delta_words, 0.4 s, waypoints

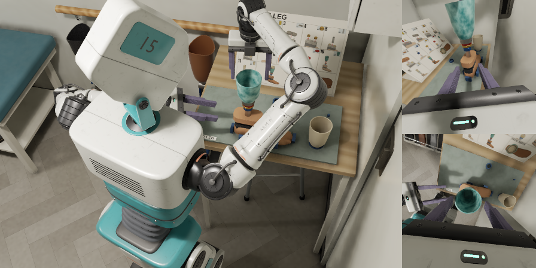R 89 961 959, 0 100 1, 99 0 -13, 97. L -37 1127 951, 93 37 5, 6 0 -100, 56. Base. Camera 1285, -6 80 60, 100 7 0

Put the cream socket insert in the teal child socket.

R right 74 up 27 near 21 tipaway 10 cw 8 tipright 5 close 7 L right 0 tipaway 0 B500500500
